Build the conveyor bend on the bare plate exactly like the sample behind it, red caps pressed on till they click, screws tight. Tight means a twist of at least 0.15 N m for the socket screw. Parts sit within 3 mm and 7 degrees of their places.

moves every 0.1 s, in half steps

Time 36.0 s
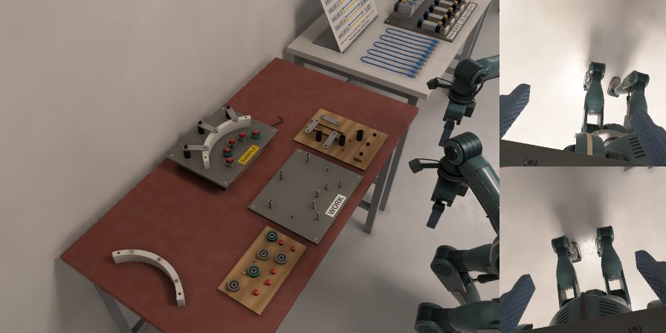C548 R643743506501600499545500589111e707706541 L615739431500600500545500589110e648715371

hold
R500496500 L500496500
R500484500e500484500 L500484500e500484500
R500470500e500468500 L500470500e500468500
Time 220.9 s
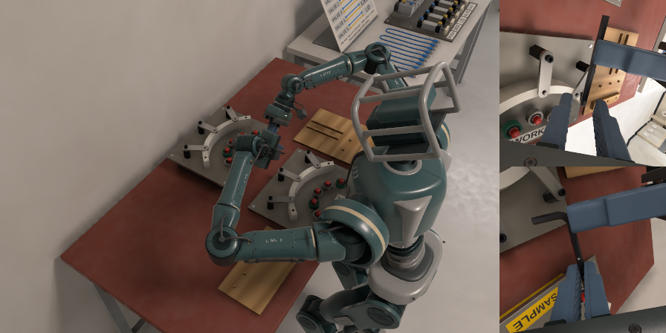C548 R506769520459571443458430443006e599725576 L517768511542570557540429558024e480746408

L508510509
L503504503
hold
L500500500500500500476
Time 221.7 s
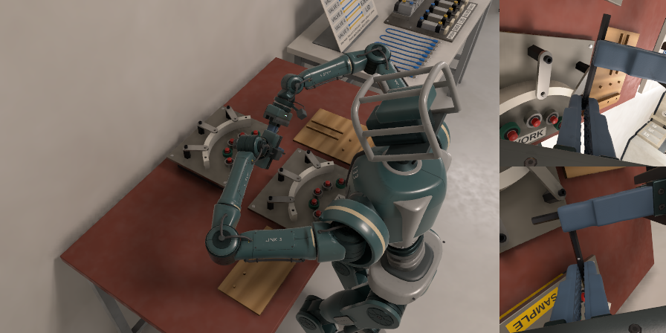C548 R506769520459571443458430443006e599725577 L518768512542570557540429557005e479747409

hold
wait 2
R500502500500500500518
hold
R500500500
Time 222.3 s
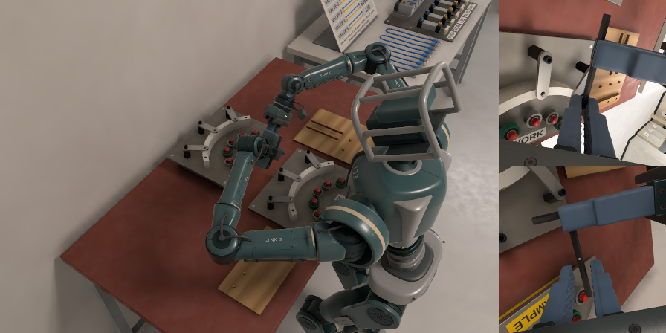C548 R506770520459571443458430443024e599725577 L518768512542570557540429557005e479747409

hold
hold
hold
R506490508
R517472525
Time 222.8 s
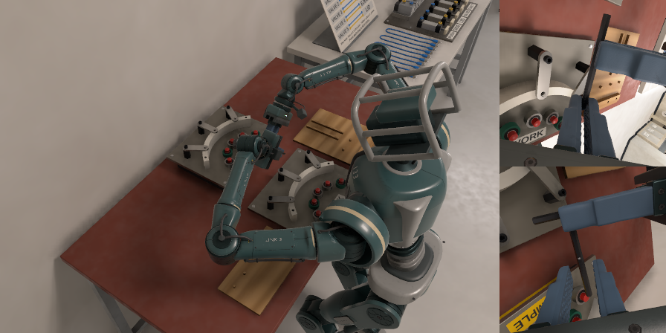C548 R507769521459571443458430443024e600725577 L518768512542570557540429557005e479747409

R535464546e547492512
R553472569e566500516
R560484584e576512518 L498504493494492498500
R563492589e577522516 L493508485483476494500
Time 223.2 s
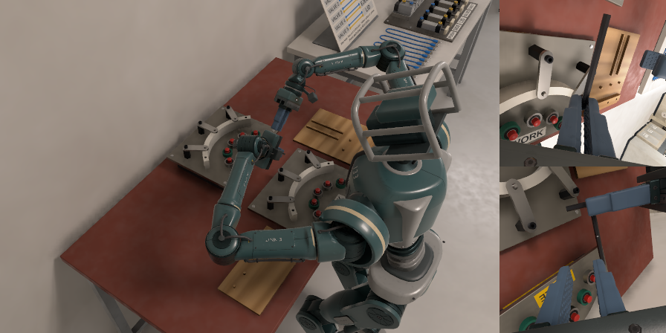C548 R517763535459571443458430443024e613725580 L518769511541571557538429560005e480746409

R565498590e575522511 L487514470468458493500
R565502590e568522506 L479522455454440493500
R565500590e563518502 L477526444444430496500
R565500590e558514498 L475526437438428502500
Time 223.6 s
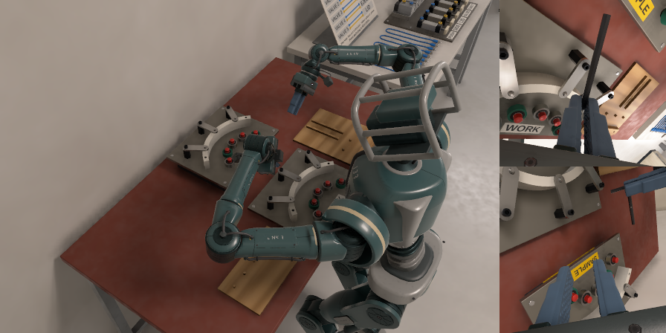C548 R532762554459571443458429443024e629730582 L514773502524586545504452588005e480737406

R566502590 L476528435434430509500
R565502590 L478528435432436515500e510442552
R556502578 L481530449444454515500
R543500559 L489538471466474512500
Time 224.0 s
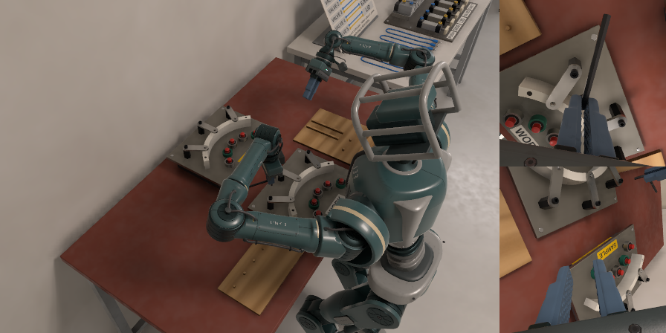C548 R546762573459571442458429443024e638733581 L510780489504600507463495593005e482727415

R526500536 L496534486485488506500
R509500516 L499518496
L501504498
R500500500500500500500
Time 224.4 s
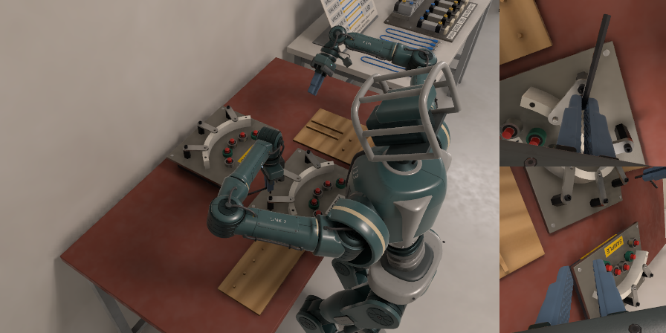C548 R549762578459571442458429443024e640734581 L509784487501600501458500591005e481727417

hold
L500508500500498500500
L502520501500492500500
L502528501500488500500
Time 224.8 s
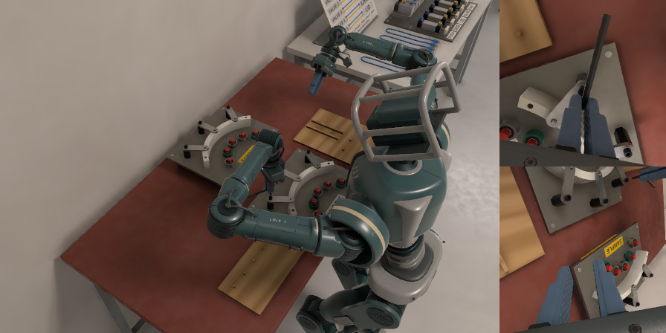C548 R549762578459571442458429443024e640734581 L509787487501600501455500589005e481728417

L501526503500490500500
L500518500500498500500
L500510500500506500500
L500506500500514500500
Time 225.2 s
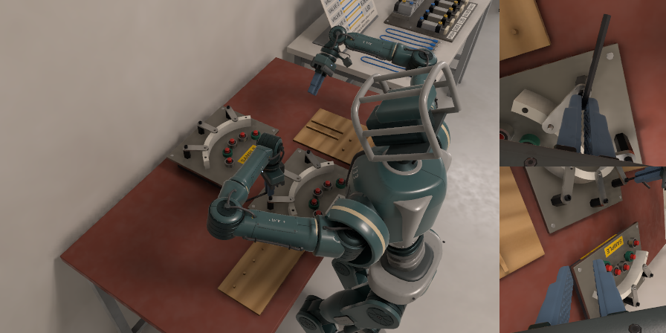C548 R549762578459571442458429443024e640734581 L509790487501600501455500589005e481730418

L500506500500518500500
L500506500500518500500
L500502500500518500500
L500500500500522500500
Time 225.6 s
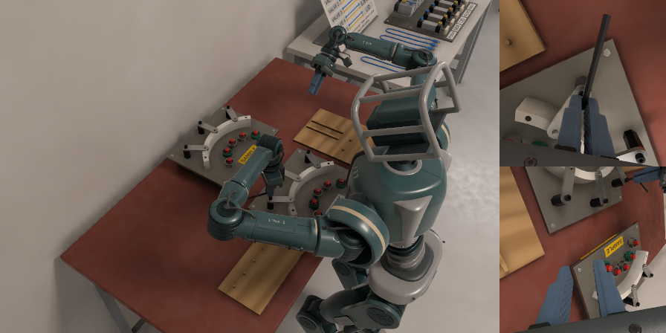C548 R549762578459571442458429443024e640734581 L509791487501600501468499595005e481731418

L499502502500526500500
L499502502498538499500
L499502502498556499500
L499502502500564500500e500498500
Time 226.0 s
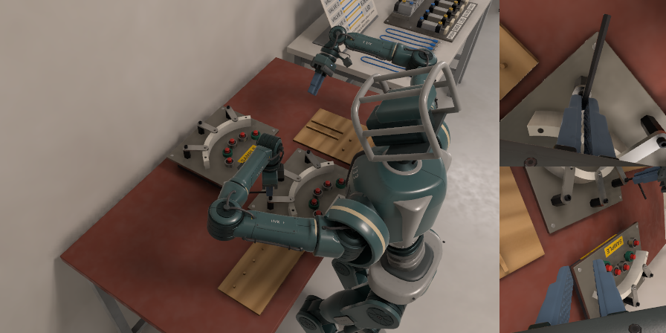C548 R549762578459571442458429443024e640734581 L509792488501600500502500600005e481732419

L499502502500562500500
L499502502500546500500
L500502500500522500500
L500502500
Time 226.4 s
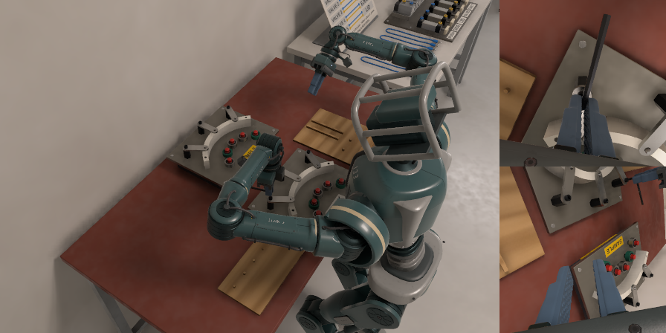C548 R549762578459571442458429443024e640734581 L509792488501600500529499596005e481732419

hold
hold
L499502502500528500500
L501502503500556500500
L501502503500568500500
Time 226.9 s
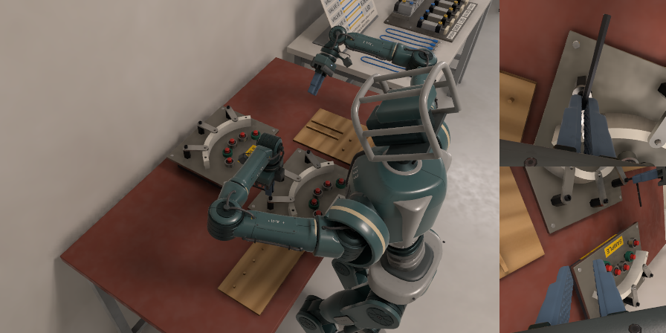C548 R549762578459571442458429443024e640734581 L509792488501600500549499587005e481733419

L501502503500564500500
L501502503500540500500
hold
hold
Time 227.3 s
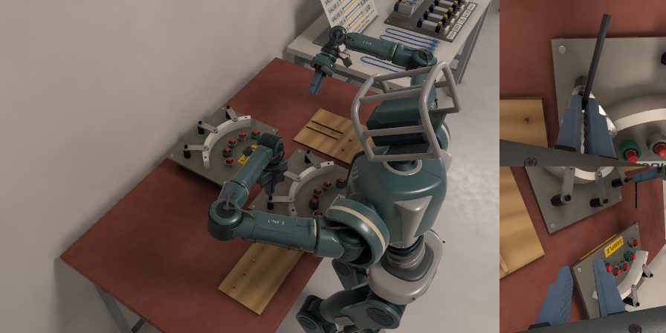C548 R549762578459571442458429443024e640734581 L509792488500600500573500568005e480734420

L499502502500528500500
L501502503500558500500
L501502503500568500500e499504502
L501502503501564498500
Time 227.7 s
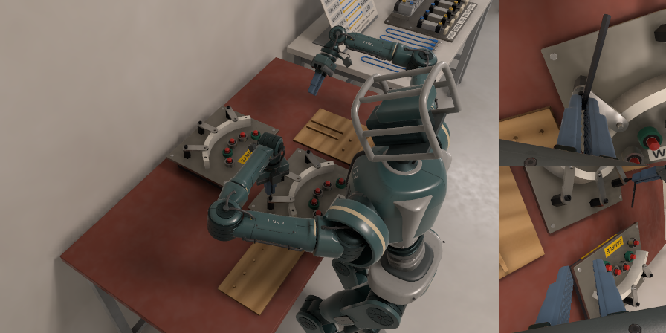C548 R549762578459571442458429443024e640734581 L510792489500600500592500539005e480735420

L502502501501540498500
R500502500
hold
hold
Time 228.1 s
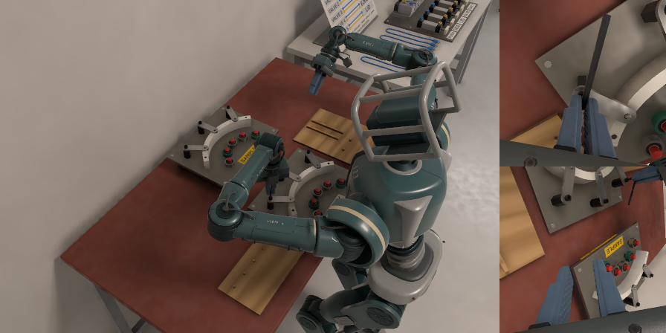C548 R549763578459571442458429443024e640734581 L510792489501600500598499522005e480735420

L499502502500486500500
L500498500500470500500
L500486500502464501500
L500472500502458501500e502478494
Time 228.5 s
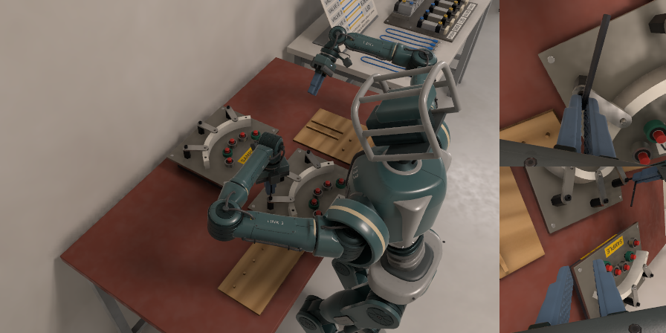C548 R549763578459571442458429443024e640734581 L510791489501600500594499535005e480735420

L500472500500436500500e502476494
L499484497500414500500e502482494
L499492497500404500500e502486494
L499494497500404500500e501490496
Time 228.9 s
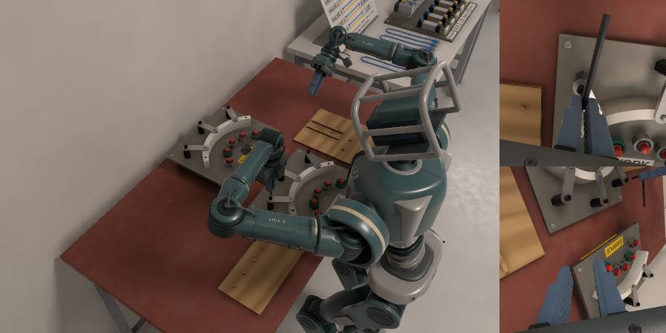C548 R549763578459571442458429443024e640734581 L510786488501600500555499583005e481730419

L499494496500404500500
L499494496500404500500
L499494497500406500500e503482492
L499494497500406500500
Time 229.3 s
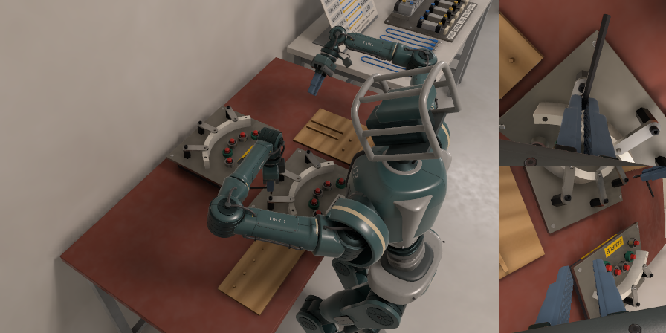C548 R549763578459571442458429443024e640734581 L510785488501600500486500599005e481728418

L499494497500418500500
L499496497500438500500
L501498498500464500500
L500500500
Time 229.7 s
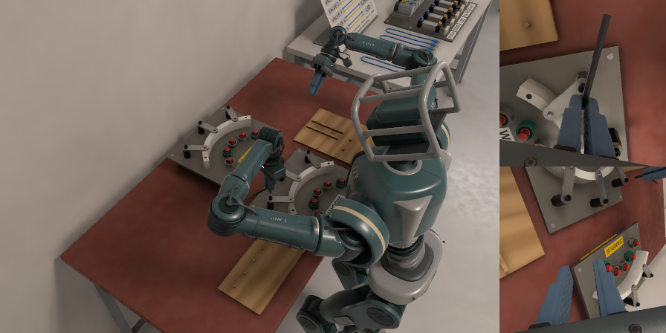C548 R549763578459571442458429443024e640734581 L509784487501600500444500583005e482726417

hold
hold
L501508498500484500500
L503514499500466500500
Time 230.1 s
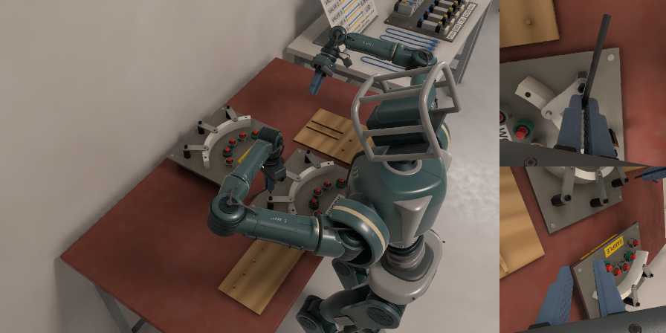C548 R549763578459571442458429443024e640734581 L509784487501600501441500581005e482726417

L503520499499452502500e501496503
L502522501499446502500e499498502
L500518500500458500500
L500516500500476500500
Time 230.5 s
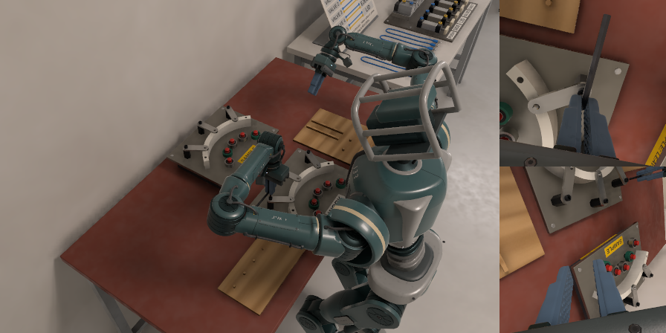C548 R549762578459571442458429443024e640734581 L510789487501600500415501553005e482726418

L500512500502494501500
L500506500500510500500
L500506500500516500500
L500506500500518500500
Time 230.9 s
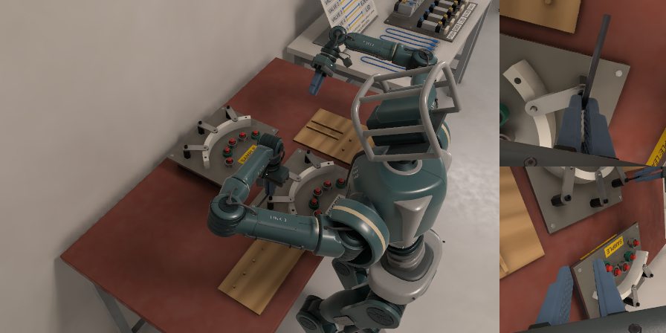C548 R549762578459571442458429443024e640734581 L510791487500600501416500555005e482727418

L500508500500520500500
L500508500499520497500
L500510500499526497500
L500510500500534500500
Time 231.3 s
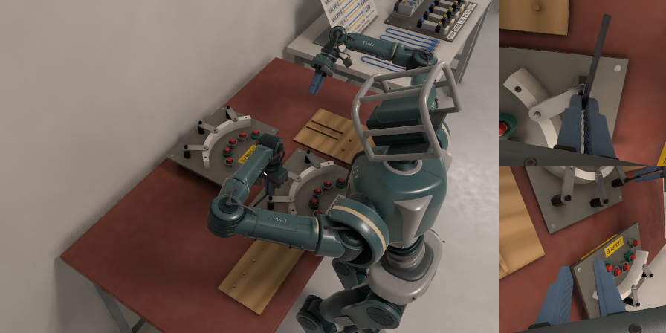C548 R549763578459571442458429443024e640734581 L510791487501600501426500567005e481728418

L499510502500548500500e499502502
L499510502498562499500
L499504502498564499500
L499502502500558500500
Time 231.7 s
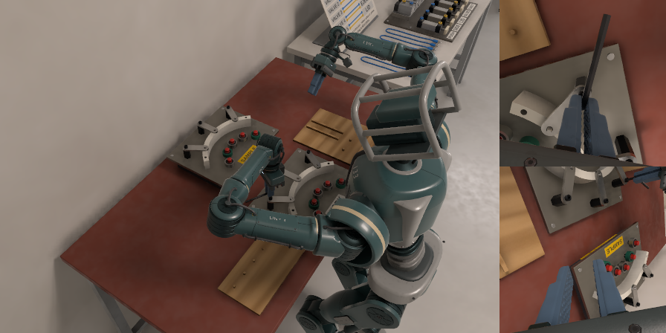C548 R549763578459571442458429443024e640734581 L509792487501600500459500591005e481729418

L499502502500536500500
hold
L500502500500504500500
hold
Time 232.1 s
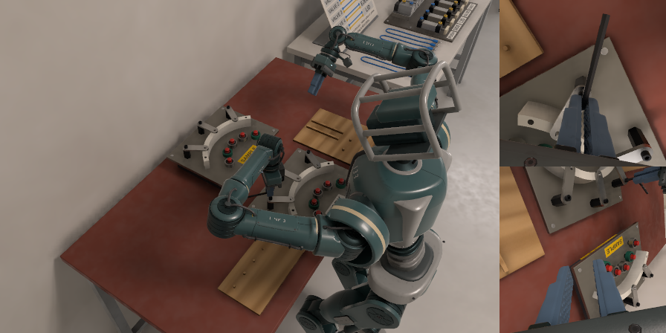C548 R549763578459571442458429443024e640734581 L509792488500600500474500596005e481729419

hold
L500502500501520498500
L499502502501540498500
L499502502500546500500
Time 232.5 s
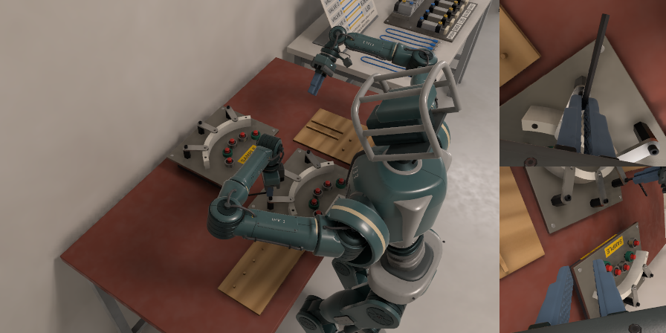C548 R549762578459571442458429443024e640734581 L509792488501600501488499599005e481730418

L499502502500544500500
L499502502500530500500
hold
hold
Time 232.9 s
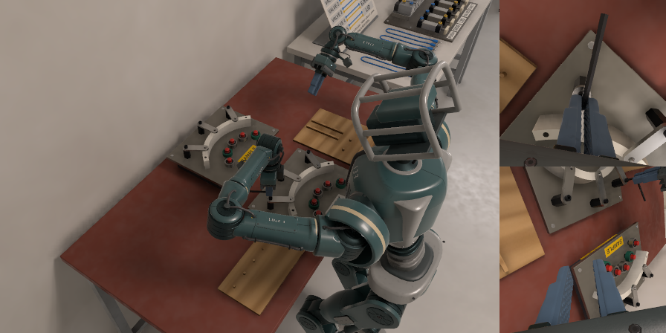C548 R549762578459571442458429443024e640734581 L509792488501600501508499600005e481731418

L499502502500520500500
L499502502500534500500
L499502502500524500500
hold
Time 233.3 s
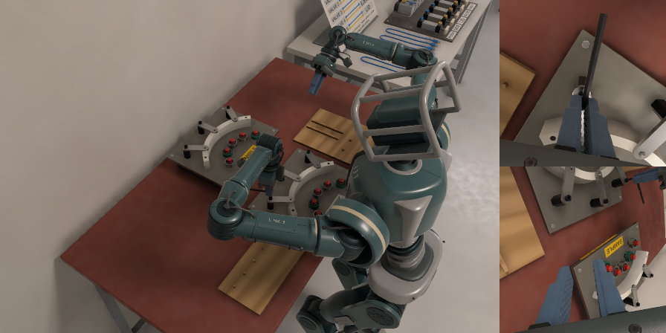C548 R549762578459571442458429443024e640734581 L509792488501600501522499597005e481732418

hold
L499502502500518500500
L499502502500532500500e502496505
L499502502500524500500
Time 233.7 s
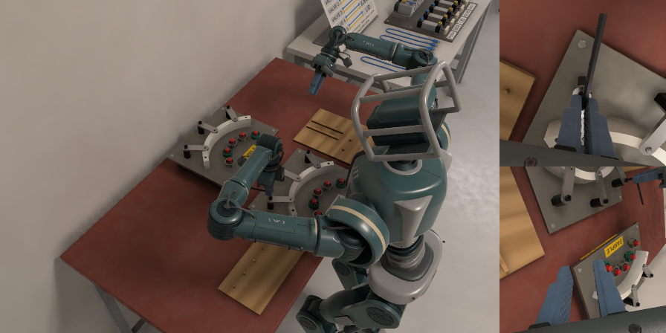C548 R549763578459571442458429443024e640734581 L509792488501600501533499594005e481731419

hold
hold
L500502500499482502500
L500498500499466502500
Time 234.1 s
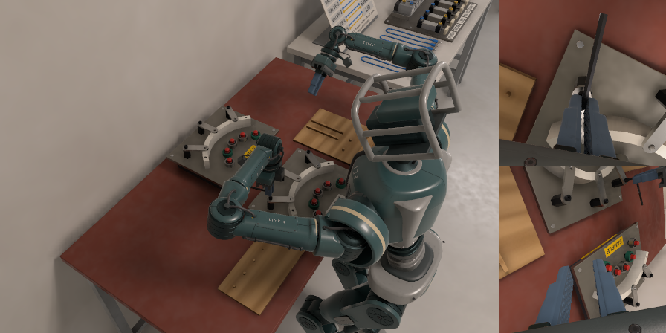C548 R549762578459571442458429443024e640734581 L509792488501600501531499595005e481731419

L500480500500474500500
L502460507500486500500
L512458534500478500500
L521468562500460500500
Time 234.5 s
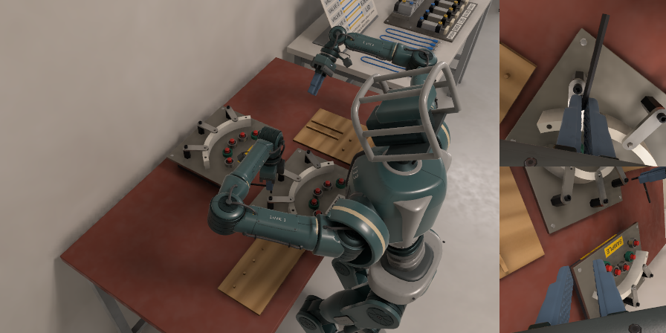C548 R549762578459571442458429443024e640734581 L510785491501600501513499599005e482728422

L525484580500450500500
L527494587500446500500e527486587
L529498588502444501500e532486585
L527502581502448501500e534490575
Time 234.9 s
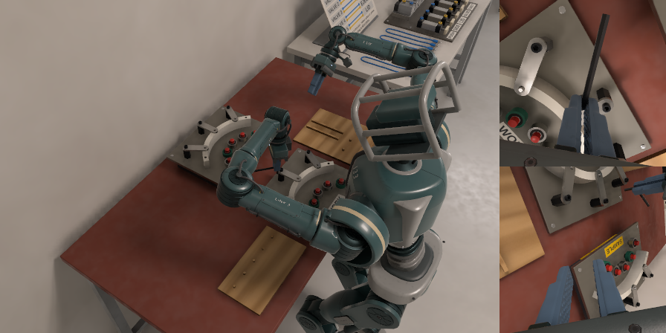C548 R549762578459571442458429443024e640734581 L515783507501600500478501598005e488724441

L520506560502462501500
L511508537502476501500
L505506516502488501500
hold
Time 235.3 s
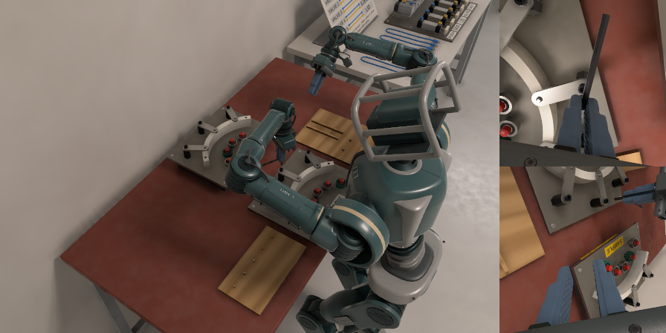C548 R549763578459571442458429443024e640734581 L519784519501600500454500589005e492724449

L500500500
hold
L500502500500502500500
L500514500500512500500
L500526500500520500500
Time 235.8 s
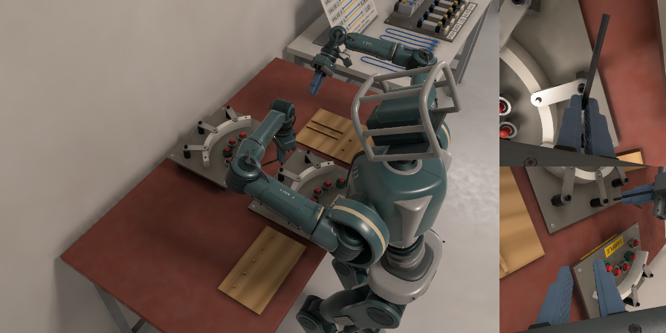C548 R549763578459571442458429443024e640734581 L519785519501600501457500590005e492725449

L500528500500518500500
L499522502500514500500
L499516502500514500500
L500510500500514500500
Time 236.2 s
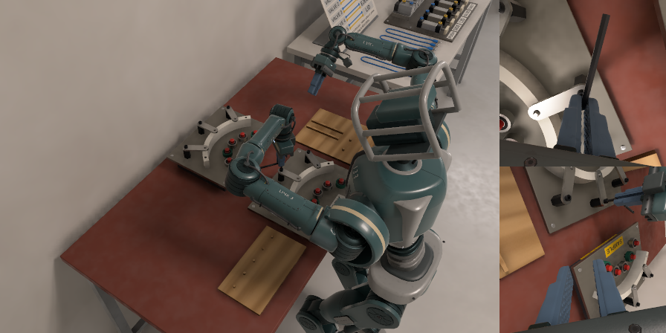C548 R549763578459571442458429443024e640734581 L519790519501600501468500595005e491728450

L500506500500516500500
L500508500500516500500
L500508500498518499500
L500510500498520499500
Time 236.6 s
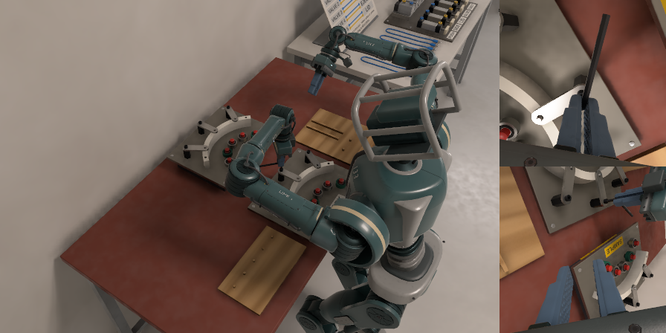C548 R549762578459571442458429443024e640734581 L519790519501600501481499598005e491728450

L499510502500524500500
L499510502500532500500
L499510502500548500500
L499510502500560500500
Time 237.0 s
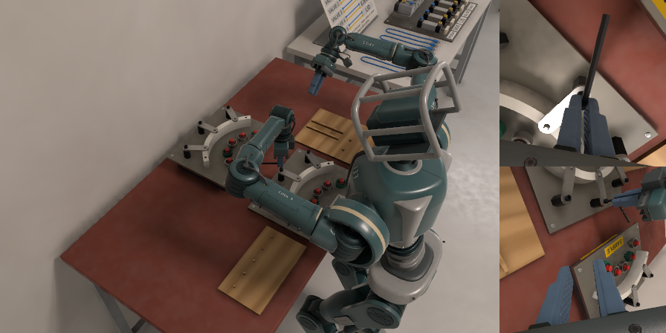C548 R549763578459571442458429443024e640734581 L519791520501600501507499600005e491730450

L501502503500564500500
L499502502500558500500
L500502500500534500500
L500502500
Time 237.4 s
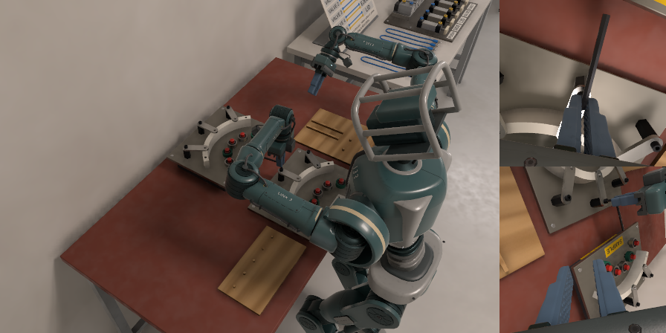C548 R549763578459571442458429443024e640734581 L519791520501600501544499590005e491732450

hold
hold
L500502500498530499500
L501502503498558499500
